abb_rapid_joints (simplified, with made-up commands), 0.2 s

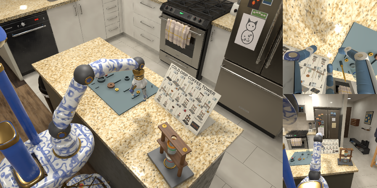R joints 16 27 13 84 -6 66 -80, 575 -53 191, 8 1 -100, 20 98 2, 63, tips 0 -47 147, 30 17 147, -32 18 147. Torso joints 590. Base. Camera -105 -838 1163, 48 55 -68, 75 -66 0
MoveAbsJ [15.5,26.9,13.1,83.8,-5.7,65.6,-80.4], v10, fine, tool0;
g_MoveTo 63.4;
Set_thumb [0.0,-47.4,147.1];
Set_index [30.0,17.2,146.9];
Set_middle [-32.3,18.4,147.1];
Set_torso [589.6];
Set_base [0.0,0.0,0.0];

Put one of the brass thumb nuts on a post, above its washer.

MoveAbsJ [10.5,33.0,14.8,80.9,-8.5,61.3,-81.0], v400, fine, tool0;
g_MoveTo 46.6;
Set_thumb [0.0,-35.2,147.1];
Set_index [25.1,14.7,146.8];
Set_middle [-24.4,14.2,147.0];
